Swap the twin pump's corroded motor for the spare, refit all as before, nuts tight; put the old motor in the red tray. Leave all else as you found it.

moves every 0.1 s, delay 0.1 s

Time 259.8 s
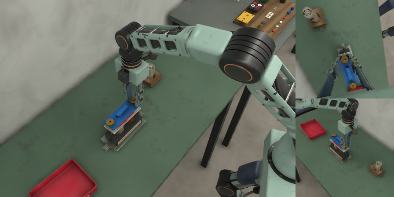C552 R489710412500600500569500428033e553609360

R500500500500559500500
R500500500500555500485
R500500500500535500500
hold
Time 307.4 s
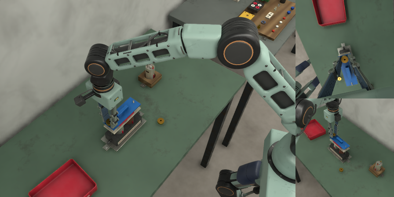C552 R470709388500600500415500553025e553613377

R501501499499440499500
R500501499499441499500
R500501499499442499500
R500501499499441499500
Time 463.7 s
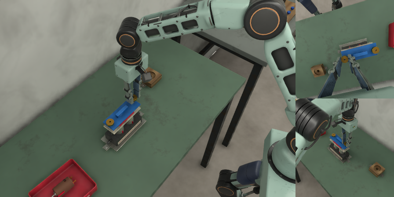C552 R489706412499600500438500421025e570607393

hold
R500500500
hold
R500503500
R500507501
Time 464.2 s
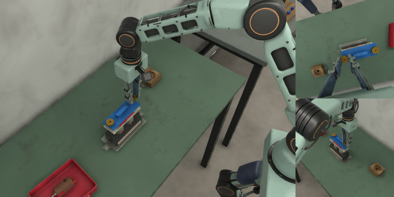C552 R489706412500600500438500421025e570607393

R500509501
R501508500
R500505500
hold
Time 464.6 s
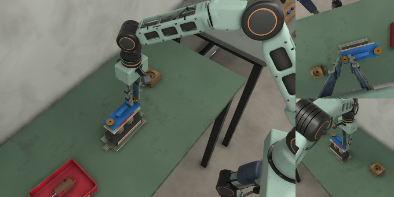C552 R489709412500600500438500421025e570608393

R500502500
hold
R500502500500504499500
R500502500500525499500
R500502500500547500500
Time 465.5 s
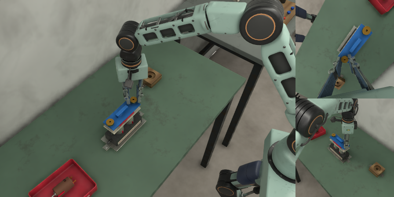C552 R489709412500600500400500490025e567607388

R500502501500559500500
R500502501500560500500
R500502501500560500500
R500502501500561500500
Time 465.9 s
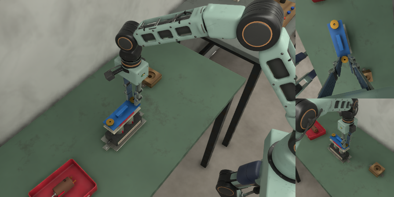C552 R489709412500600500430500571025e565606382

R501502501500560500500
R501502501501560500500
R501502501501560500500
R500502501500560500500
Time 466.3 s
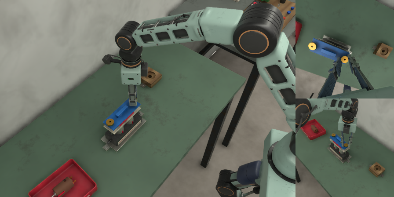C552 R489709412500600500512500599025e562605377

R500502501500560500500
R500501501501560500500
R500501501500560500500
R500501501500560500500
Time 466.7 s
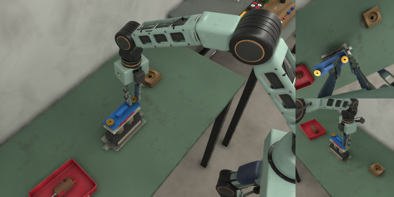C552 R489709412500600500585500552025e559606371

R500501501501559500500
R500501501501560500500
R500501501500559500500
R500501501501559500500
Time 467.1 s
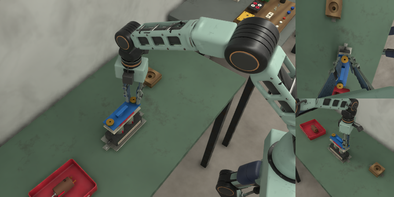C552 R489709412500600500594500465025e556607366

R500501501501560500500
R500501501500560500500
R500501501501559500500
R500501501501555500500
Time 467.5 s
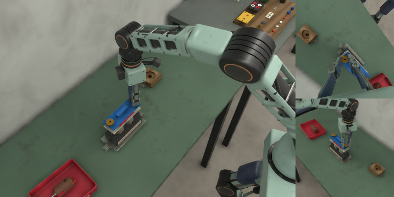C552 R489709412500600500531500405025e553609360

R500501501500534500500
hold
hold
R500501501500500500500
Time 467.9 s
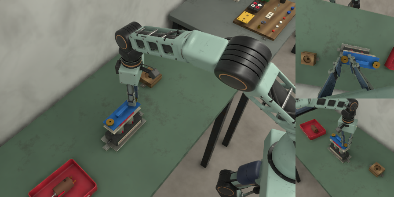C552 R489710412500600500479500402025e551611357

R500501501500500500510
R500501501500500500508
hold
hold
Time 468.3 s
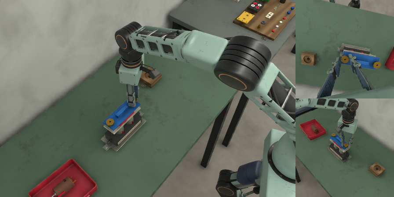C552 R489710412500600500479500402033e551611357

R500500500500496500500
R500500500500475500500
R500500500500453500500
R500499500500443500500
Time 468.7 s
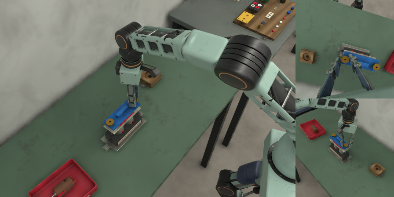C552 R489710412500600500494500400033e552610358

R500499500500441500500
R500500500500440500500
R500500500500441499500
R500500500500441500500
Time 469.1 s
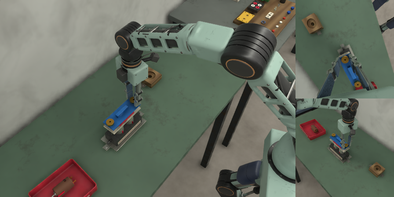C552 R489710412500600500574500432033e555608364

R500500499500441500500
R500500500500441500500
R499500500500441500500
R500500500499441499500
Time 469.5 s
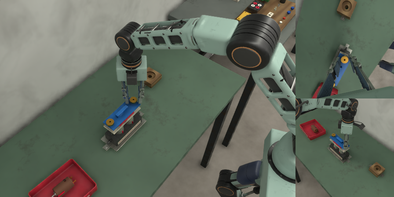C552 R489710412500600501599500516033e558606369

R501500500499441499500
R500500500500441500500
R500500500500441500500
R500500499500441500500
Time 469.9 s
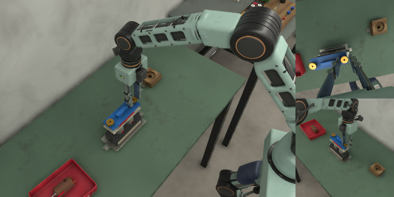C552 R489710412500600500550500587033e561606375

R500500500499441500500
R500500500499441500500
R500500500500441500500
R500500500500441500500
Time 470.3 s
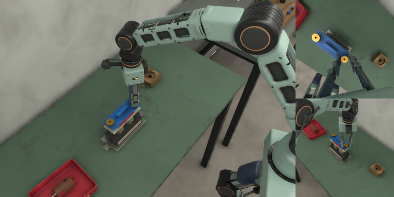C552 R489709412500600500463500593033e564606381

R500500499500440500500
R500500500500441500500
R500500500500441500500
R500500500500442500500
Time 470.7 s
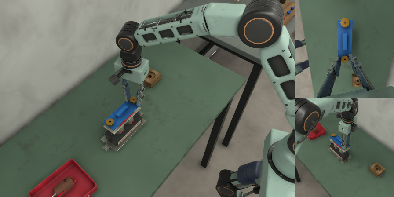C552 R489709412500600500404500529033e566606386

R500500500500441500500
R500500500500440499500
R500500500500444499485
R500500500499466500500
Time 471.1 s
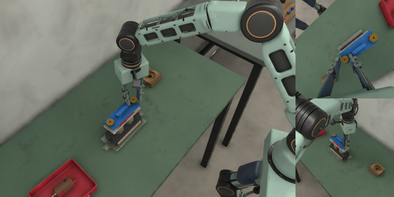C552 R489709412500600500417500443033e569608392

hold
R500500500500499500500
hold
R500500500500500500500
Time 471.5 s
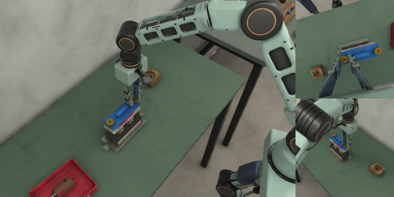C552 R489709412500600500438500421025e569609394

R500500500500504500490
R500500500500525500500
R500500500500547500500
R500500500501557500500
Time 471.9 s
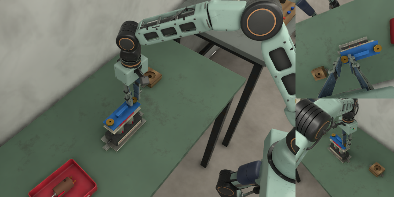C552 R489709412500600500426500432025e569608393

R500500500501559500500
R500500500500559500500
R500500500501559500500
R500500500501559500500
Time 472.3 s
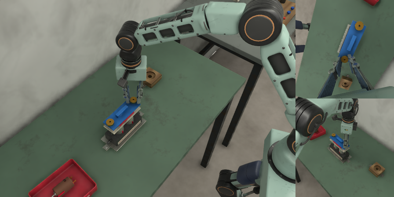C552 R489709412500600500401500513025e567607387

R500500500500560500500
R500500500500559500500
R500500501501559500500
R500500501501559500500
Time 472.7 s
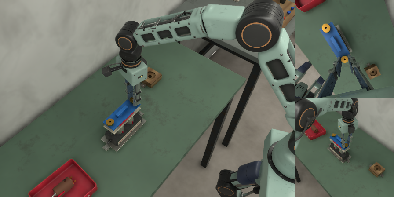C552 R489709412500600500449500586025e564606381

R500500501500560500500
R500500501501559500500
R500500501501559500500
R500500501500559500500
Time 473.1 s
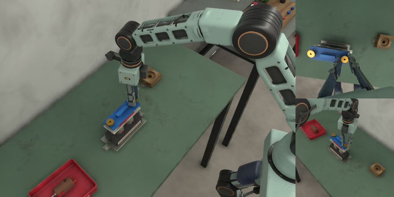C552 R489709412500600500535500594025e562605376

R500500501501559500500
R500500501501559500500
R500500501500560500500
R500500501500560500500
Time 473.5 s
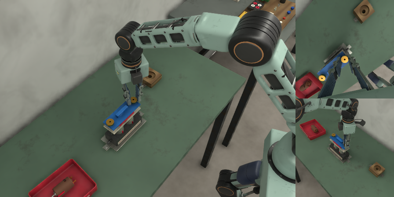C552 R489709412500600500595500531025e559606371

R500499501501559500500
R500499501501559500500
R500499501500559500500
R500499501500560500500
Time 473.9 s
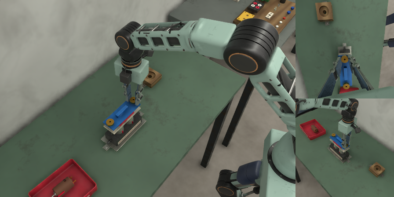C552 R489710412500600500584500446025e556607365

R500499501501558500500
R500499501501558499500
R500499501500555499500
R500499501500534500500
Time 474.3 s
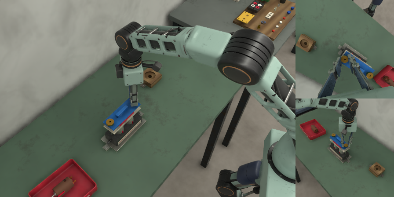C552 R489710412500600500509500400025e553609359

R500499501501512500500
hold
hold
R500499501500499500510
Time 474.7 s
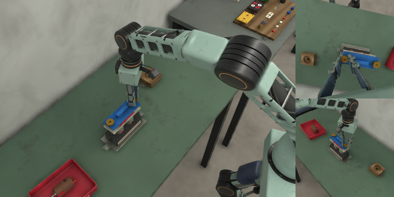C552 R489710412500600500478500402025e551610357

R500499501500499500508
hold
hold
R500501499500496500500
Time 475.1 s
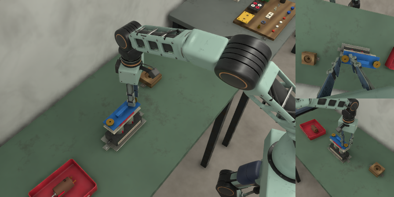C552 R489709412500600500479500402033e551610358

R501501500500475500500
R501500500500453500500
R500500500500443499500
R500500500500441499500
